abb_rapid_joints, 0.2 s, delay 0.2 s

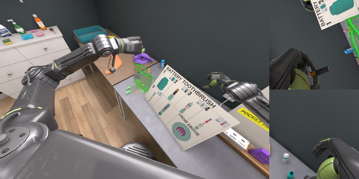R joints 46 62 -50 105 27 -51 73, 595 -319 196, 42 19 -89, 88 -32 35, 56, tips 15 12 124, 24 82 125, 7 82 125, -10 40 66, -21 39 60. L joints 68 52 -56 116 49 -45 -41, 584 144 362, 92 9 -37, -10 100 0, 3, tips 17 -33 107, 18 -58 108, 6 -44 68, -10 -41 60, -22 -40 55. Torso joints 457. Base. Camera 96 20 619, 59 17 -79, 27 -96 0
T_ROB_R: MoveAbsJ [46.4,61.7,-50.1,105.1,27.5,-50.7,73.4], vmax, fine, tool0;
T_ROB_R: g_MoveTo 55.6;
T_ROB_R: Set_thumb [14.9,11.7,124.4];
T_ROB_R: Set_index [23.8,82.4,125.4];
T_ROB_R: Set_middle [6.5,82.1,125.3];
T_ROB_R: Set_ring [-9.9,39.9,66.5];
T_ROB_R: Set_little [-20.7,38.8,59.7];
T_ROB_L: MoveAbsJ [68.5,51.8,-56.5,115.9,48.7,-45.0,-41.0], vmax, fine, tool0;
T_ROB_L: g_MoveTo 2.8;
T_ROB_L: Set_thumb [17.4,-33.3,106.6];
T_ROB_L: Set_index [18.3,-58.0,108.0];
T_ROB_L: Set_middle [6.5,-44.2,67.7];
T_ROB_L: Set_ring [-9.6,-41.3,60.1];
T_ROB_L: Set_little [-21.7,-40.1,54.5];
Set_torso [457.2];
Set_base [0.0,0.0,0.0];

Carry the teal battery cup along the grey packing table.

T_ROB_R: MoveAbsJ [47.3,58.6,-55.3,82.2,65.5,-27.8,49.9], vmax, fine, tool0;
T_ROB_R: g_MoveTo 55.9;
T_ROB_R: Set_thumb [15.1,11.3,124.4];
T_ROB_R: Set_index [23.7,82.0,125.0];
T_ROB_R: Set_middle [6.8,82.1,125.4];
T_ROB_R: Set_ring [-10.4,40.3,66.5];
T_ROB_R: Set_little [-20.7,39.3,59.7];
T_ROB_L: g_MoveTo 0.0;
T_ROB_L: Set_thumb [17.5,-35.9,105.0];
T_ROB_L: Set_index [19.3,-54.4,105.9];
T_ROB_L: Set_middle [6.5,-44.3,67.9];
T_ROB_L: Set_ring [-9.7,-41.3,60.1];
T_ROB_L: Set_little [-21.5,-40.0,54.6];
Set_base [0.0,-0.1,0.0];
